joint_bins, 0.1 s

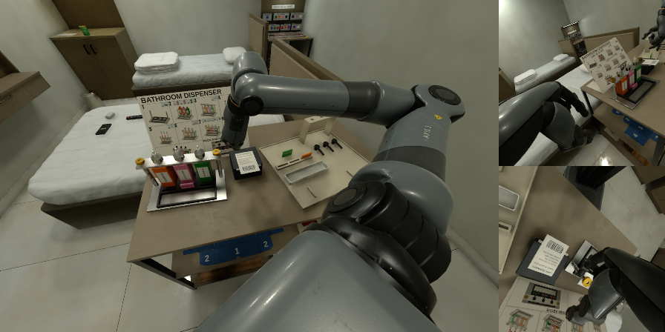R joints 27 93 -13 138 92 -77 -91, 496 -280 230, 74 -22 -63, -44 54 -71, 38, tips 17 9 124, 27 84 125, 6 43 74, -13 40 66. L joints 61 74 -32 69 121 -87 -28, 617 355 304, -16 -30 -94, -68 72 -12, 12, tips 17 -26 124, 25 -67 125, 6 -44 75, -13 -40 66. Torso joints 612. Base. Head -38 48. Camera 112 -49 565, 53 -41 -74, -62 -79 0

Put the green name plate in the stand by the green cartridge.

125 135 129 127 131 121 104 103 128 128 128 128 128 128 128 128 128 128 128 128 128 128 128 128 128 128 128 33 128 128 128 128 128 128 128 128 128 128 128 128 128 128 128 128 128 128
